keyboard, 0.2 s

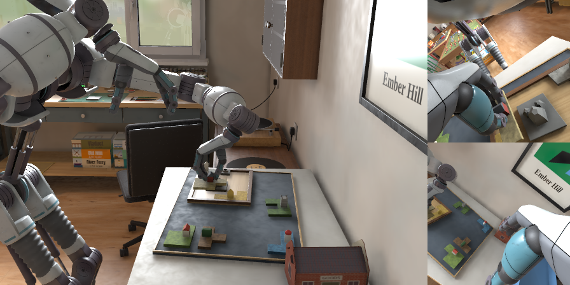R -180 267 1064, 0 100 0, 99 0 10, 119, tips 21 -14 152, 30 130 154, 6 130 155. L -8 624 1465, -1 100 -1, 100 1 -7, 17, tips 22 -39 153, 34 -76 154, 10 -76 155. Camera 716, 0 32 95, 100 -1 0

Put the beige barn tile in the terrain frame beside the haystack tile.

L> a2 f17 w3 e1 x15
